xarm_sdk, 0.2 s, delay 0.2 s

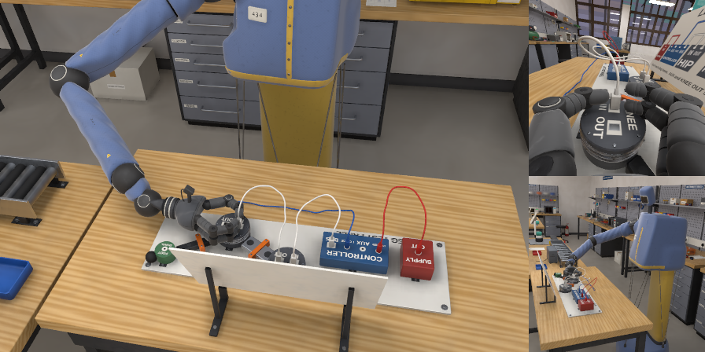R 727 64 74, -6 100 -6, 100 7 6, 23, tips 0 -23 159, 15 22 160, -15 23 160. Base. Camera 1507 421 1028, -69 -25 -68, -30 95 -5
arm.set_servo_cartesian([726.8, 63.6, 73.6, 135.8, -85.2, 137.9])
arm.set_gripper_position(127)
arm.move_thumb(0.0, -23.0, 158.9)
arm.move_index(15.2, 21.9, 160.0)
arm.move_middle(-15.2, 22.6, 160.2)
base.move(0.0, 0.0, 0.0)

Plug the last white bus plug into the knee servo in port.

arm.set_servo_cartesian([726.8, 63.0, 75.8, 135.8, -85.4, 140.2])
arm.set_gripper_position(71)
arm.move_thumb(0.0, -22.0, 159.1)
arm.move_index(15.2, 13.7, 160.1)
arm.move_middle(-15.2, 14.1, 160.4)
